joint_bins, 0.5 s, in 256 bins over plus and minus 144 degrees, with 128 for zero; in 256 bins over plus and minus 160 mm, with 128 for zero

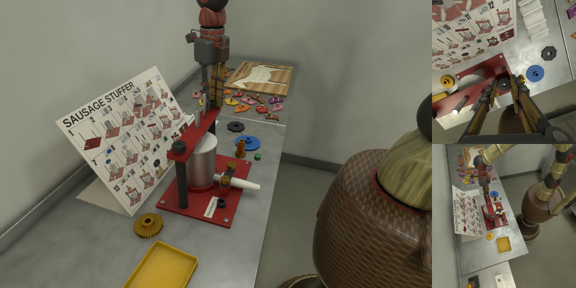R joints -5 7 26 92 0 54 -169, 578 51 226, 0 0 -100, -11 -99 0, 31. Torso joints 261. Camera 185 618 560, 45 -68 -58, -83 -56 2

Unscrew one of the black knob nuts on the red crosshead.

128 128 128 128 128 128 128 83 128
